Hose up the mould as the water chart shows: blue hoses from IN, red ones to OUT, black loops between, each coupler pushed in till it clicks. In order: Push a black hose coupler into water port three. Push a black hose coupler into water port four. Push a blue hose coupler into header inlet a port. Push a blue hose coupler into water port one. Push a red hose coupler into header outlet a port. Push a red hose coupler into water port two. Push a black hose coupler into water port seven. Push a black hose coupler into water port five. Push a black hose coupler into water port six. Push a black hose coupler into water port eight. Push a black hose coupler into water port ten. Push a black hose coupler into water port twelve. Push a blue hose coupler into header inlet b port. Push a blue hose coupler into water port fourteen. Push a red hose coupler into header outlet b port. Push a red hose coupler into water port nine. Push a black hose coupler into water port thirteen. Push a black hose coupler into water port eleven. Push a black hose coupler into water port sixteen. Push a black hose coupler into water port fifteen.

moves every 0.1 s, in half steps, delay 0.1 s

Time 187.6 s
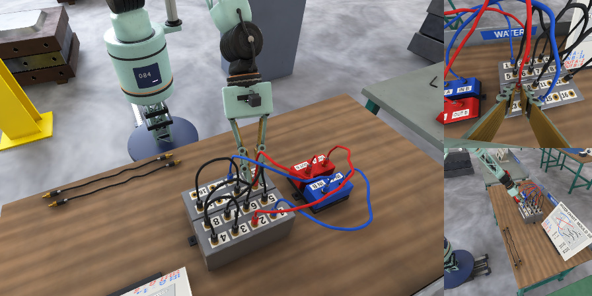C548 R517643358510582444401505490014e463483465

R502486500496502504500
R502480502496504504500
R502476502494504504500
R502480502494504506500
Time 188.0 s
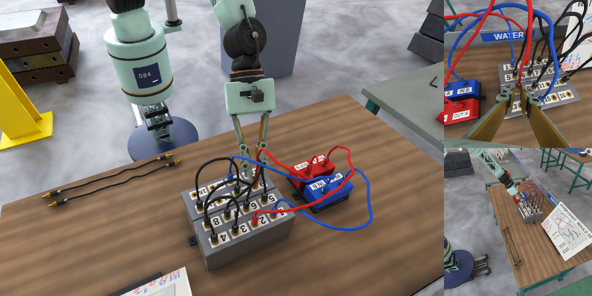C548 R518640359507580441400502491014e465481468

R502490500494504506500
R500496500
R500498500
hold
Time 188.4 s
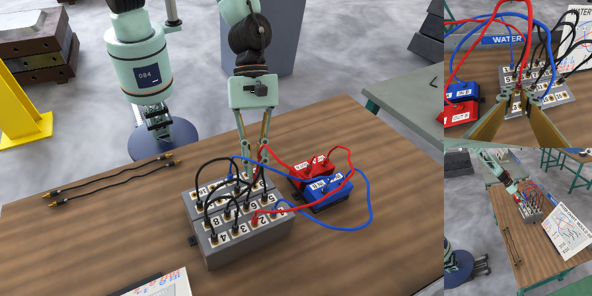C548 R518638359504579439400500493014e466481469

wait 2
R498508500502500498500
R498514500
R498516498502498498500
R500514500
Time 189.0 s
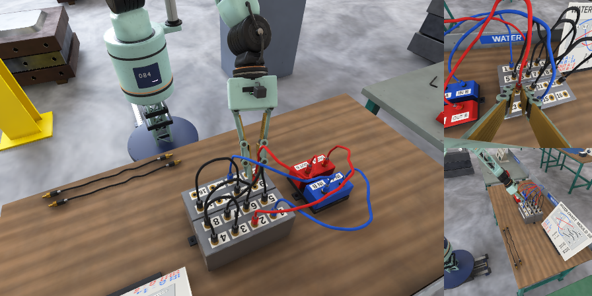C548 R518640358505579439400501493014e466482468

R500512500
R502510500
R500508500
hold
